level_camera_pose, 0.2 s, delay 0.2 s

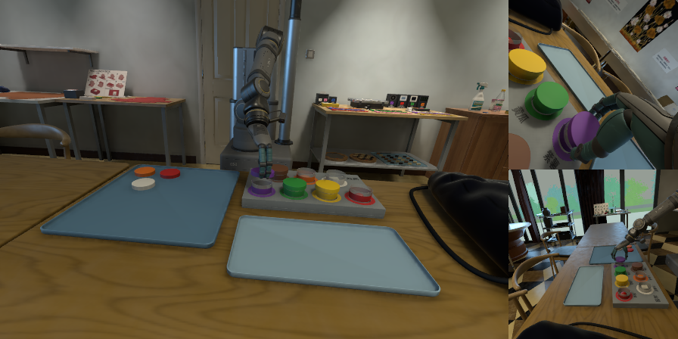R 31 218 562, 2 100 -9, 10 -9 -99, 54, tips 13 1 105, 20 68 105, 5 67 105. Base. Camera 299, 2 36 93, 100 -4 0
R508554390502600491510491401054t500500500i500500500m500500500 B500500500

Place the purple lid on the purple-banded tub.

R508558389503600491510491401039t500507501i500497500m500496499
